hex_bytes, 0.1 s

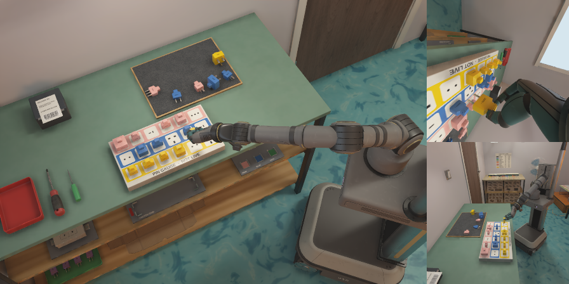R -104 1276 825, -38 54 75, -89 1 -45, 3, tips 15 27 104, 13 52 105, 5 34 53. Base. Camera 1415, -2 85 52, 100 3 0

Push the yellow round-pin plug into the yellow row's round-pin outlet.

85E80183B8078077D1FFF800800800800800800800800800800800800
